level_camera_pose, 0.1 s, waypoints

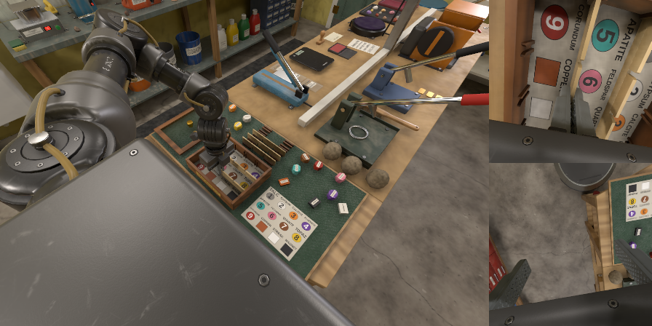R 340 266 -7, 0 100 0, -74 0 67, 110. L -88 638 414, 0 100 0, 70 0 71, 3. Base. Head 42 55. Camera 681, 0 82 57, 100 0 0
R585566248500600500426500567110 L478659353500600500570500571003 B500500500 E500500

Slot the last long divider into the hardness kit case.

R585567248 L478660354500600500570500571020 E497499
